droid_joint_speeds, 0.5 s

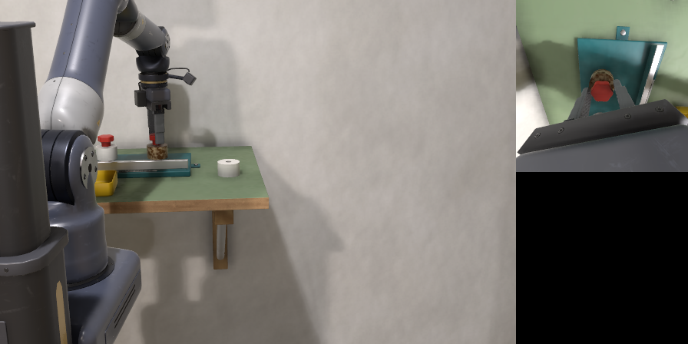R joints 4 47 59 0 73 -121, 623 -39 68, 1 0 -100, -89 -46 -1, 43. Torso joints 451. Camera -867 -366 406, 96 5 -27, 6 -100 0

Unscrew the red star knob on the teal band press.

[0.00, 0.00, 0.00, -0.01, 0.00, 2.22, 0.61, 0.000]
